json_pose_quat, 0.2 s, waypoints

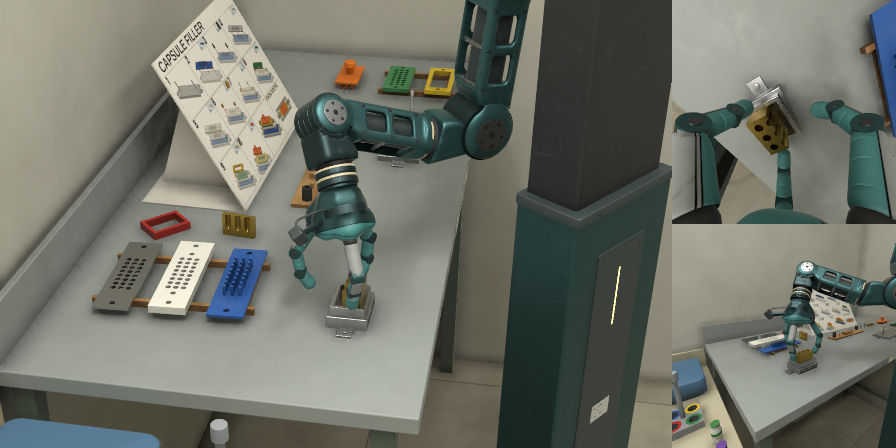R 104 298 56, 1 0 -100, 92 -38 1, 79, tips 0 -49 152, 38 22 152, -44 25 152. Base. Camera -914 1258 930, 64 -60 -48, -68 -73 0
{"arm": {"position": [0.104, 0.298, 0.056], "rotation": [0.005, 0.832, 0.555, 0.003], "gripper": 0.079, "thumb": [0.000, -0.049, 0.152], "index": [0.038, 0.022, 0.152], "middle": [-0.044, 0.025, 0.152]}, "base": [0.000, 0.000, 0.000]}

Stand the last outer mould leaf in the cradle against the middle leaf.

{"arm": {"position": [0.108, 0.297, 0.085], "gripper": 0.081, "index": [0.041, 0.023, 0.152], "middle": [-0.042, 0.024, 0.152]}}
